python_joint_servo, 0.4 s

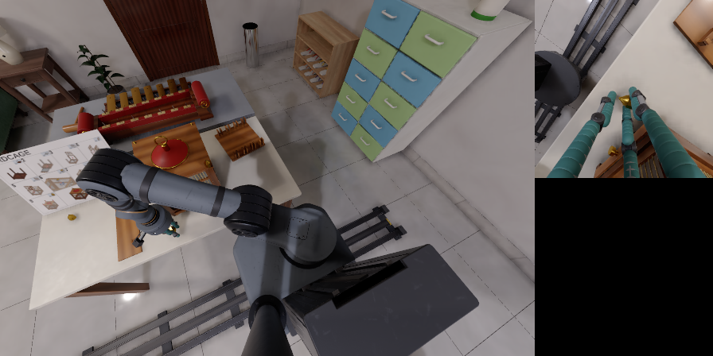R joints -49 -9 60 103 -4 19 61, 356 435 37, 0 1 -100, 14 99 1, 30. Torso joints 777. Base. Camera 1 142 873, 45 -20 -87, -41 -91 0
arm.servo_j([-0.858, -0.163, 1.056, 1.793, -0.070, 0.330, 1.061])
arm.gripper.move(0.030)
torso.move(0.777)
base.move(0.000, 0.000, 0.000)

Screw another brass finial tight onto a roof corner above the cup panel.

arm.servo_j([-0.935, -0.208, 0.984, 1.970, -0.041, 0.213, 1.213])
arm.gripper.move(0.026)
